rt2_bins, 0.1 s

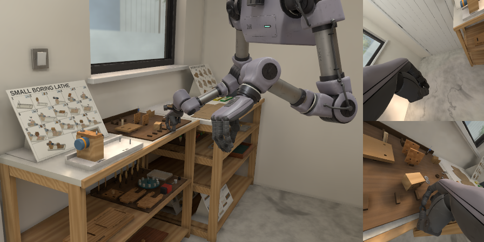R 228 -528 5, 0 1 -100, 1 -100 -1, 5, tips 15 31 108, 22 59 109, 5 44 65, -12 41 58, -27 39 52. L 345 322 213, -3 16 -99, -100 5 4, 0, tips 15 -41 124, 21 -51 125, 5 -50 125, -11 -51 122, -29 -52 109. Base. Camera 743 1069 493, -33 -91 -25, -94 33 4

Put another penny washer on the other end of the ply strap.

0 128 128 132 128 128 128 255 128 128 128 128 127 127 128 129 128 128 128 128 128 129 128 128 128 128 128 128 128 255 128 128 128 128 128 128 128 128 128 128 128 128 128 128 128 128 128 128
